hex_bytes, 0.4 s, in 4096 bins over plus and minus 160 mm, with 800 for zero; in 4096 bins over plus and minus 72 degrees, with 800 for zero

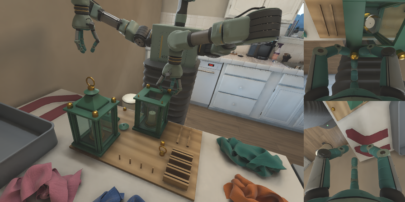R -307 169 753, 0 100 0, -98 0 -22, 34, tips 0 -25 146, 22 13 146, -22 13 146. L 116 320 656, 0 100 1, -99 0 -15, 25, tips 0 21 132, 18 -10 132, -17 -10 133. Base. Camera 530, 5 50 87, 100 -9 0

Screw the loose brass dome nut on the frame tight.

800800800800800800C198008008008008008008008008008017F98037F88092AED31800800800800800800800800800800800800
